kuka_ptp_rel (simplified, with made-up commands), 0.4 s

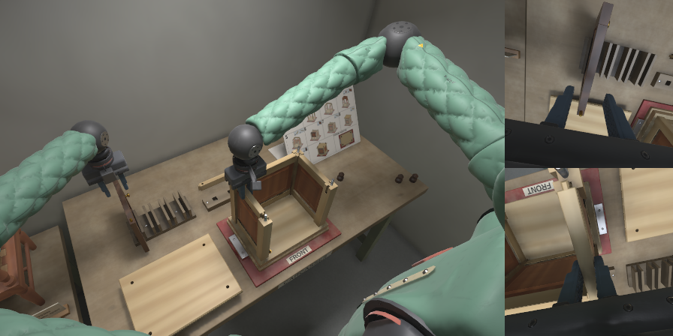R joints 98 21 -107 116 90 -74 93, 603 83 282, 0 0 -100, -1 100 0, 17. L joints 103 56 -115 95 96 -75 -142, 820 411 281, 0 0 -100, 1 -100 0, 42. Torso joints 735. Base. Camera 128 362 998, 57 -36 -74, -53 -85 1

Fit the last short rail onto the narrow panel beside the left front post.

R: PTP_REL {A1 -0.55, A2 -0.27, A3 -0.49, A4 -0.18, A5 -0.84, A6 0.18, A7 0.26}
R: GRIP(0.0)
